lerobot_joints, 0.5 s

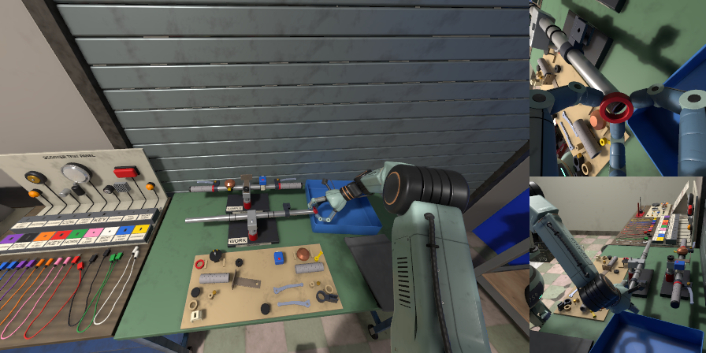R joints 19 50 75 48 74 43, 558 -24 112, 1 72 -70, 4 -70 -72, 30, tips 0 -25 132, 19 12 132, -18 10 132. Torso joints 279. Base. Camera 58 208 739, 77 -2 -64, -3 -100 0
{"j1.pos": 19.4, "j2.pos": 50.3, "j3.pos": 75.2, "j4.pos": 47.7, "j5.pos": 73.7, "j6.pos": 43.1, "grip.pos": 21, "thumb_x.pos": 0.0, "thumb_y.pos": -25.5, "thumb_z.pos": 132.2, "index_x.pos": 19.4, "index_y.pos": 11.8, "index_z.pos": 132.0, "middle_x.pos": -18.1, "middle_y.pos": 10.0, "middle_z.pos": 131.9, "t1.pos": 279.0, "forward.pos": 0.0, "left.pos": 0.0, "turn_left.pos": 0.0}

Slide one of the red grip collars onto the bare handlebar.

{"j1.pos": 22.2, "j2.pos": 57.6, "j3.pos": 68.1, "j4.pos": 54.3, "j5.pos": 85.1, "j6.pos": 40.3, "grip.pos": 10, "thumb_x.pos": 0.0, "thumb_y.pos": -17.4, "thumb_z.pos": 128.0, "index_x.pos": 11.5, "index_y.pos": 5.2, "index_z.pos": 127.1, "middle_x.pos": -10.0, "middle_y.pos": 4.2, "middle_z.pos": 126.6, "t1.pos": 279.0, "forward.pos": 0.0, "left.pos": 0.0, "turn_left.pos": 0.0}
